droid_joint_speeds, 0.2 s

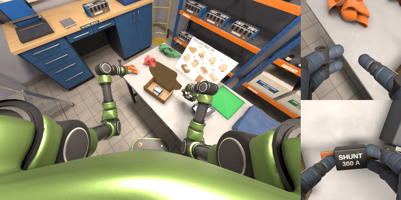R joints 11 0 125 29 -96 124, 484 -262 118, 11 -13 -98, -62 -78 4, 39, tips 0 -28 145, 12 28 147, -12 28 146. L joints 11 13 112 46 -92 86, 633 234 180, 58 1 -81, 7 -100 4, 20, tips 0 19 146, 12 -18 147, -12 -18 147. Torso joints 633. Base. Camera 96 4 798, 45 3 -89, 6 -100 0

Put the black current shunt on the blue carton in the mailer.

[-0.87, -0.05, 0.04, -0.53, 0.41, 0.52, 0.81, 0.000, 0.000, 0.000, 0.000, 0.000, 0.000, 0.000, 0.000, 0.000, 0.00, 0.00, 0.00, 0.00, 0.00, 0.00, 0.84, 0.000, 0.000, 0.000, 0.000, 0.000, 0.000, 0.000, 0.000, 0.000, 0.000, 0.000, 0.000, 0.00]
